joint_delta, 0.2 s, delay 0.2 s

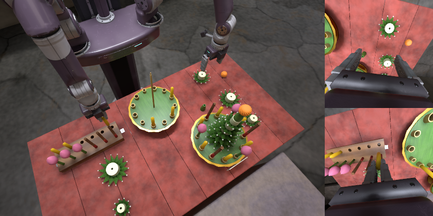R joints 6 29 13 125 -3 13 -2, 367 -223 993, 1 -1 -100, 0 100 -1, 15. L joints 29 29 17 110 0 24 -29, 373 364 1005, 0 0 -100, 0 100 0, 94. Torso joints 813. Base. Camera 766 -149 1662, -40 23 -89, 50 86 0

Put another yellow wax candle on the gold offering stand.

R321495488474527544652485 L500500500500501500499500 B500500500
